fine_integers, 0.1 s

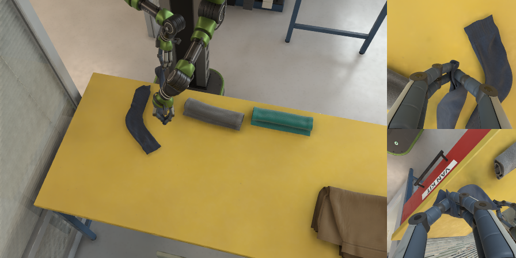R 285 -2 904, 48 1 -88, 56 77 31, 0, tips 0 -7 146, 12 5 147, -12 5 148. L 553 74 878, 22 2 -97, 31 -95 5, 1, tips 0 11 146, 12 -7 147, -12 -8 148. Base. Camera 1323 444 2328, -45 -14 -88, -24 97 -3
28490,-186,90438,9081,25085,2455,0,0,-676,14642,1152,453,14747,-1151,487,14828,55322,7434,87770,30691,4957,3505,107,0,1113,14643,1151,-654,14749,-1151,-754,14754,0,0,0

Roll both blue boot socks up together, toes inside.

28990,-941,90712,7938,25106,2199,27,0,1229,13667,1151,-987,14002,-1151,-1201,14040,56275,7257,89418,30114,5070,4450,0,0,223,14274,1152,-18,14484,-1151,-71,14476,-9,0,0
